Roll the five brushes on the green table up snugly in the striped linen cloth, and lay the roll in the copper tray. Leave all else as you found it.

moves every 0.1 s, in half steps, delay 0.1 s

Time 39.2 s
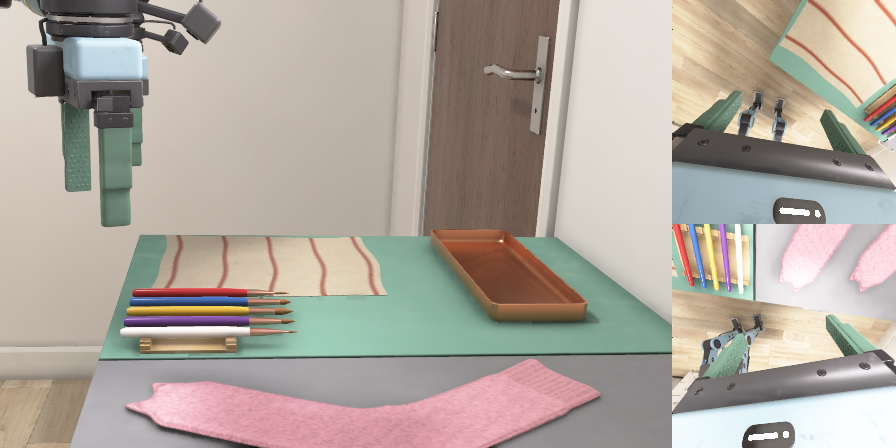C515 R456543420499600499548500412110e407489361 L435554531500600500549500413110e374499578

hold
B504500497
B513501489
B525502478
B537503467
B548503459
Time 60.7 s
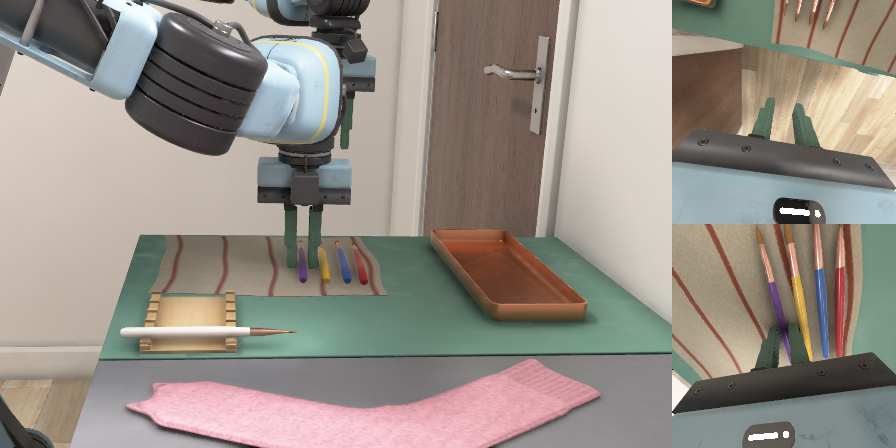C515 R494583512500600500600500507015e474520438 L503555567500600500401500490026e449495622

R499466494500506500500
R486448462500528500500e504478457
R471442425500552500504
R462460400500564500500
R457484391501568502500
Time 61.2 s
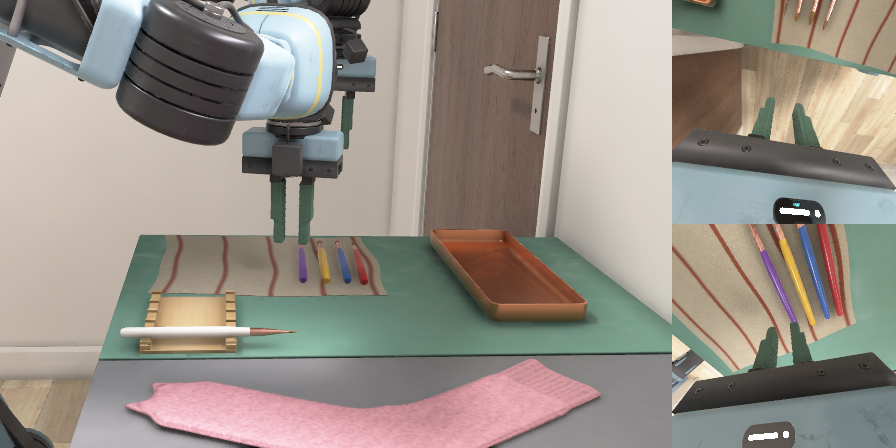C515 R490572501501600500598499480019e474517428 L503555567500600500401500490026e449495622

R455498388499568503500
R457500387499568503500
R456502385501566502500e438490393
R455502386500566500500
R455504388498566501500
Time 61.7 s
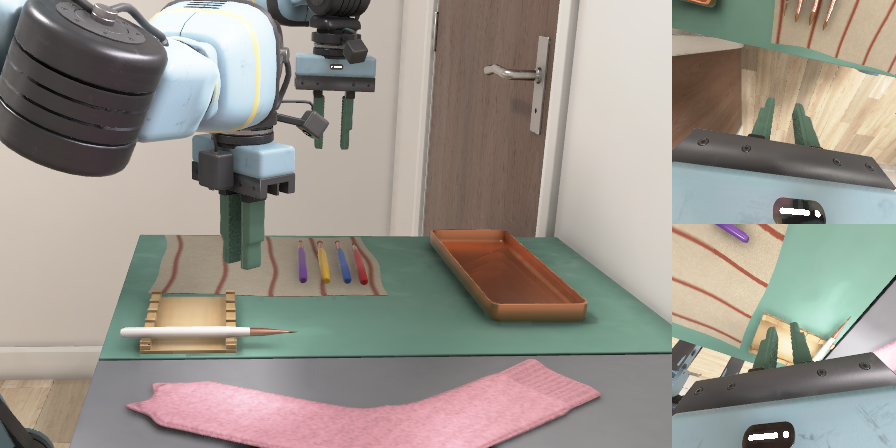C515 R478571470501600500567500426019e460517398 L503555567500600500401500490026e449495622

R460506392499566503500
R470510414501566502500
R479514443500560500500
R489510472500538500500
hold
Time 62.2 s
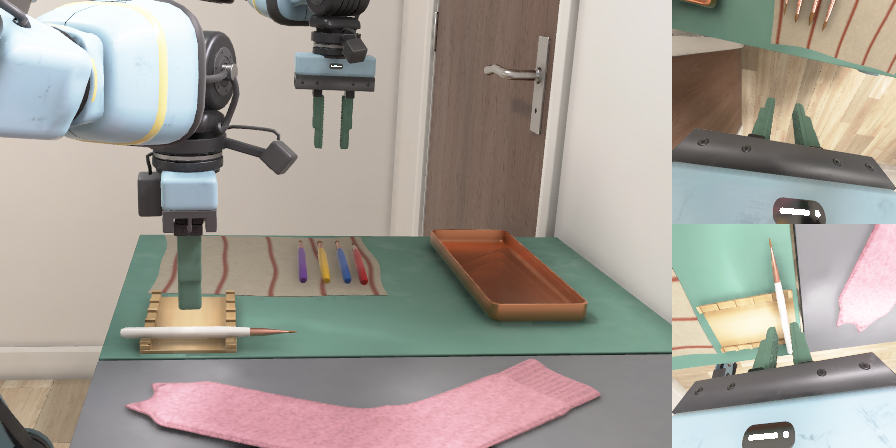C515 R469573448500600500515500401019e441511377 L503555567500600500401500490026e449495622

hold
hold
R499520503
R497536504
R496538502498502501500
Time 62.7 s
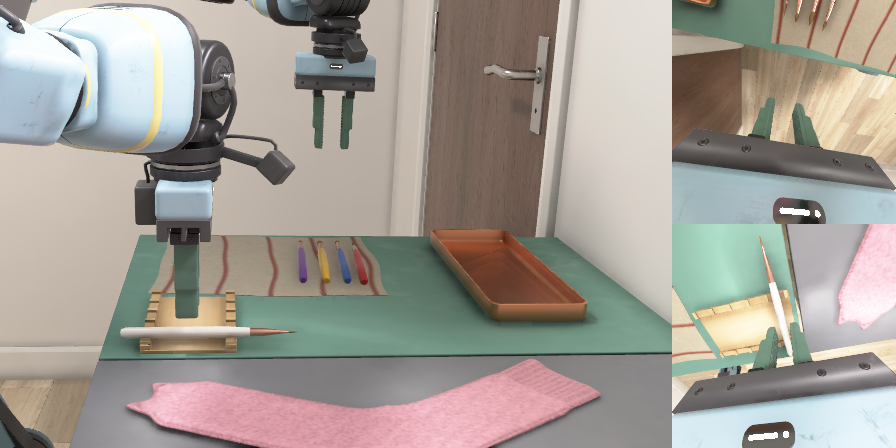C515 R469576448500600500513500401019e439512377 L503555567500600500401500490026e449495622

R500530500500502500488
R501518502500500500500
R500506500
hold
R500500500
R500488500
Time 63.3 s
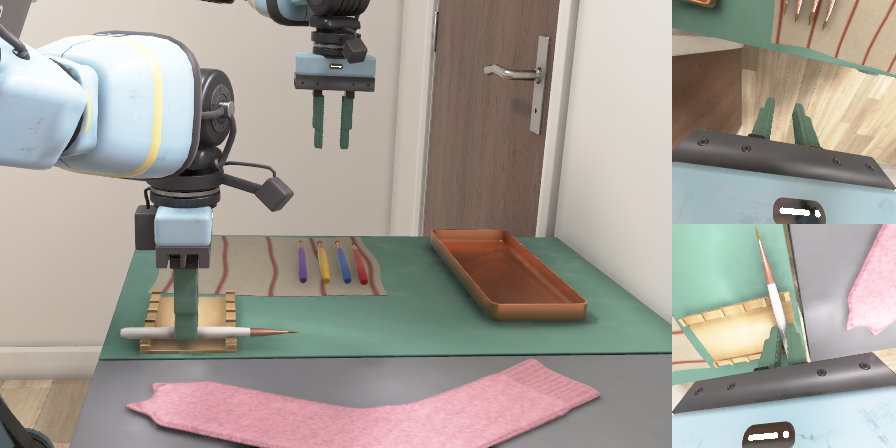C515 R469581448500600500512500401010e439515378 L503555567500600500401500490026e449495622

R502472508500494500500e510486501
R515462544500472500500e542498527
R526466586500448500500e573518563
R530480606500436500500
R535490611500434500500
